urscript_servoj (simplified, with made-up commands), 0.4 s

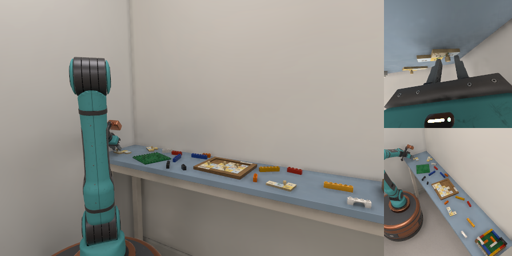R joints -45 -17 138 -62 29 82, 484 291 32, 75 14 -65, -19 98 0, 30. Camera -596 -708 373, 90 41 -15, 42 -91 0
servoj([-0.7914, -0.2970, 2.4084, -1.0756, 0.5121, 1.4332])
rq_move(185)

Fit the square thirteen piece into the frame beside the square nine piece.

servoj([-0.7912, -0.2913, 2.4102, -1.0850, 0.5085, 1.4455])
rq_move(255)
